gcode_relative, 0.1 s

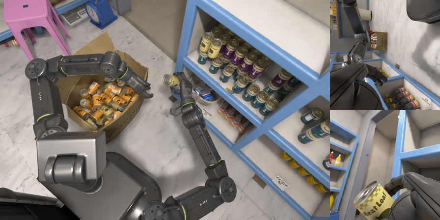R 565 44 625, 30 83 -48, 68 17 72, 47, tips 12 10 104, 20 70 105, 6 70 105, -9 36 47, -18 35 42. L 471 129 597, 64 -17 -75, 37 92 11, 66, tips 13 0 104, 20 -79 105, 6 -78 105, -9 -34 55, -17 -33 50. Base. Camera 87 -184 1364, 40 21 -89, 58 -81 7

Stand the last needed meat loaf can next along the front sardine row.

T1 G91 G1 X17.7 Y-7.4 Z4.9 A4.1 B2.7 C-4.5 S32.1
T2 G91 G1 X0.5 Y15.4 Z-21.3 A-0.8 B1.7 C6.1 S65.6
